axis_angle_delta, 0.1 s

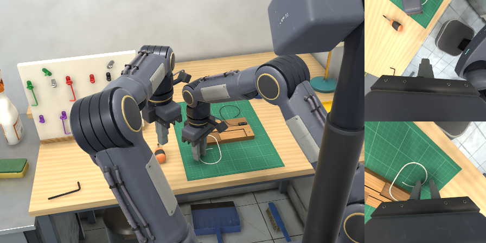R 548 -12 24, 0 0 -100, -53 85 0, 22. L 440 128 205, 0 0 -100, -94 -34 0, 0. Camera -367 334 863, 77 -25 -59, -34 -94 -4

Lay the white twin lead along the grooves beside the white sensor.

right position: -0.1 -0.1 -0.9; rotation: -0.02 -0.97 0.22 0.1
left position: 0.0 0.0 0.0; gripper: 0.0
